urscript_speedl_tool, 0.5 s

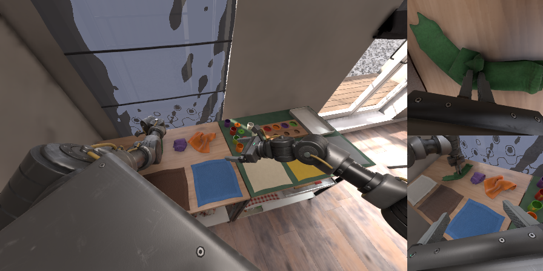R 138 531 384, -65 62 44, 57 0 82, 110. L -321 786 564, -5 98 -17, 15 17 97, 12. Base. Head 34 49. Camera 1535, 0 75 66, 100 0 0

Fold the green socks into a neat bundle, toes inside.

speedl(in_tool([0.000, 0.000, 0.000, 0.00, 0.00, 0.00]), a=5) # right
rq_move(0) # right
speedl(in_tool([0.002, 0.027, -0.013, 0.00, 0.00, 0.00]), a=5) # left
rq_move(208) # left
set_base([0.000, 0.000, 0.000])
set_head([0.00, 0.00])
